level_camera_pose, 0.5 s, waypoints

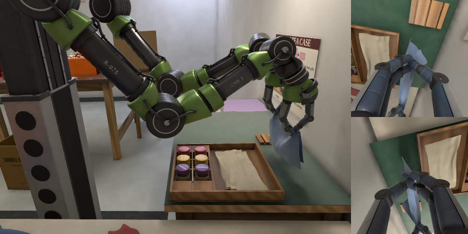R 336 301 650, 0 100 0, -99 0 16, 0, tips 0 1 144, 12 9 146, -12 3 146. L 347 301 825, 0 100 0, 100 0 2, 0, tips 0 8 146, 12 -3 147, -12 -1 146. Base. Camera 487, -2 35 93, 100 5 0
R584575412500600500401500516000t500500500i500500500m500500500 L587575456500600500600500502000t500500500i500500500m500500500 B500500500

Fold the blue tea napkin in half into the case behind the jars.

R584575413500600499401500516000t500519489i500484492m500484491 L587575457500600499600500502000t500476487i500519490m500517490 B500476500
